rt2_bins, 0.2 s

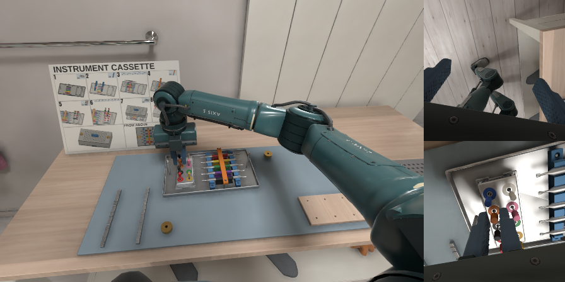R 533 -85 880, -1 0 -100, -24 -97 0, 15. L 287 423 982, 0 1 -100, 79 -62 0, 110. Base. Camera 109 -30 1310, 71 -27 -65, -35 -94 0

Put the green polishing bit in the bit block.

0 124 122 141 128 128 126 205 128 128 128 128 128 128 0 128 128 128
